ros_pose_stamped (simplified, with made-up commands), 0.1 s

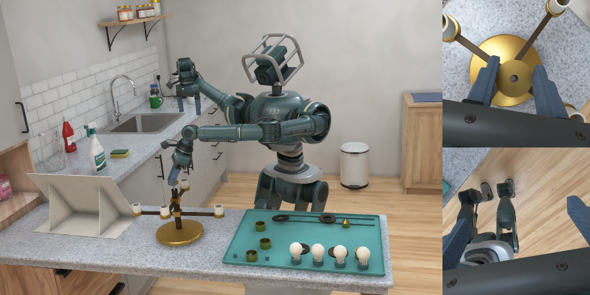R 330 -261 437, 0 0 -100, 0 -100 0, 110. L 620 -66 245, 41 -25 -88, -53 -85 0, 38. Base. Camera 1594 1310 920, -64 -70 -32, -72 69 -9
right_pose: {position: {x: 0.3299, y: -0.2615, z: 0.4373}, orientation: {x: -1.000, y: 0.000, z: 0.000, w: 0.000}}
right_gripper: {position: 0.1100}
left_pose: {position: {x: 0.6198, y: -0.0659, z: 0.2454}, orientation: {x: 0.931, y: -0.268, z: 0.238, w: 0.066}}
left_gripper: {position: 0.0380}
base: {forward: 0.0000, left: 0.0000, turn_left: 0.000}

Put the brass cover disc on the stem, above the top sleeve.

right_pose: {position: {x: 0.3302, y: -0.2615, z: 0.4371}, orientation: {x: -1.000, y: 0.000, z: 0.000, w: 0.000}}
left_pose: {position: {x: 0.6195, y: -0.0659, z: 0.2409}, orientation: {x: 0.931, y: -0.268, z: 0.239, w: 0.066}}
left_gripper: {position: 0.0301}
